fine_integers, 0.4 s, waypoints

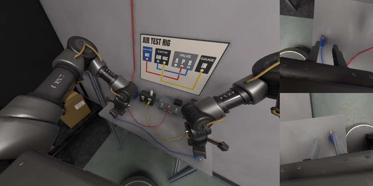R 366 -231 46, -4 -41 -91, -99 11 0, 34. L 462 289 46, 15 40 -91, 94 -34 1, 34. Base. Camera 131 23 592, 72 21 -67, 28 -96 0
36606,-23143,4616,18686,-20802,4041,3449,46162,28854,4587,-23273,-16430,-5240,3379,0,0,0

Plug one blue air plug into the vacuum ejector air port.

35557,-23310,4194,17572,-21560,3808,3449,45324,29996,4105,-22319,-17462,-4910,3379,-16,0,1
